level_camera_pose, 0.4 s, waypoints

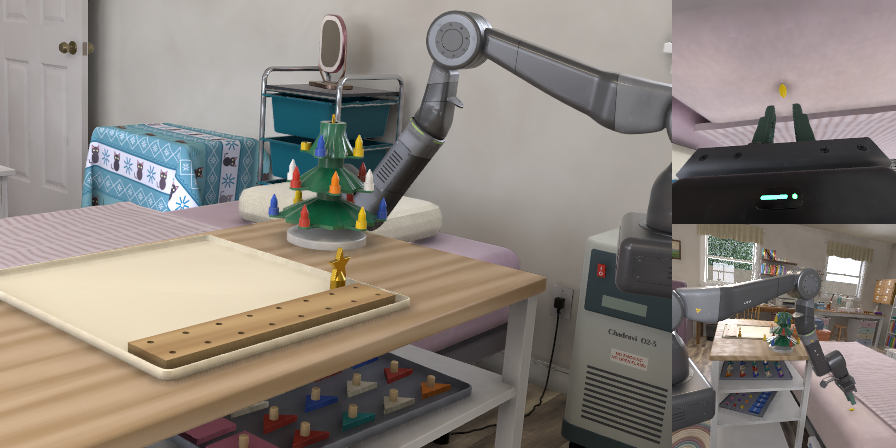R -43 517 1825, -38 85 36, -68 0 -73, 22. Base. Camera 1158, 1 22 97, 100 -6 0
R489629706462585536432500427022 B500500500

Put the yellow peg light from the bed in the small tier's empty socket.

R488639707
